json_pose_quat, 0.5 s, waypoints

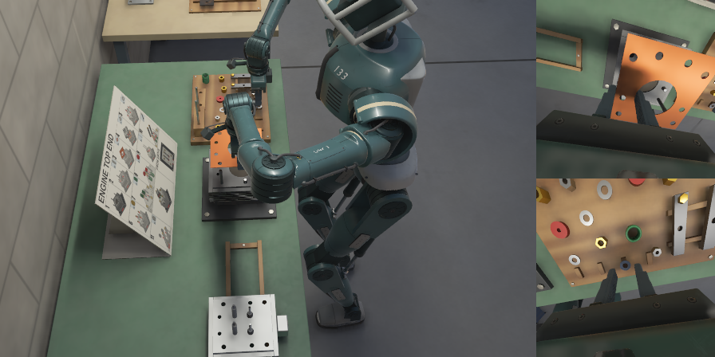R 311 -271 49, 0 0 -100, 0 -100 0, 32. L 375 103 176, -1 0 -100, 0 -100 0, 33. Base. Camera 367 1119 1382, -4 -62 -79, -100 6 1
{"right": {"position": [0.311, -0.271, 0.049], "rotation": [0.001, 1.000, 0.002, 0.000], "gripper": 0.032}, "left": {"position": [0.375, 0.103, 0.176], "rotation": [0.001, 1.000, 0.001, -0.004], "gripper": 0.033}, "base": [0.000, 0.000, 0.000]}

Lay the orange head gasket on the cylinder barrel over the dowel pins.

{"left": {"position": [0.375, 0.104, 0.145], "rotation": [0.002, 1.000, 0.001, -0.003], "gripper": 0.028}}
